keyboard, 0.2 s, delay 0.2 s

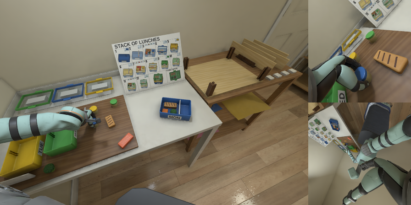R 457 -61 -127, -69 -41 59, -58 80 -13, 81, tips 13 -10 103, 18 89 104, 3 90 105. L -322 532 344, 0 100 0, 32 -1 -95, 29, tips 13 -19 104, 20 -61 105, 5 -60 105. Base. Head 16 42. Camera 569, -3 75 66, 100 3 0

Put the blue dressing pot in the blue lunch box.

L> d3 r22 w1 x15 thumb -1 1 1
